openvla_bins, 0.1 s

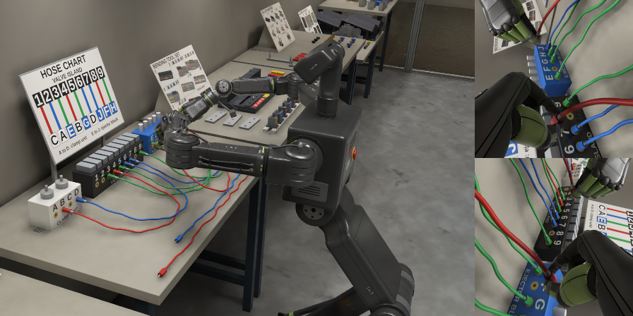R -216 -123 2179, -63 53 57, -47 33 -82, 1, tips 13 36 123, 16 59 125, 7 45 63, -10 43 56, -22 42 51. L -291 -42 1993, -67 57 48, -25 44 -86, 1, tips 11 -35 124, 16 -57 125, 7 -45 62, -10 -43 56, -22 -42 51. Base. Camera 1804, 5 -90 -43

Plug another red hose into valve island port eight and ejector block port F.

121 135 132 126 125 125 0 128 130 127 128 126 127 128 128 128 128 128 128 128 128 128 124 131 142 127 135 129 0 128 128 128 128 128 128 128 128 128 128 128 128 128 128 128 128 128 128
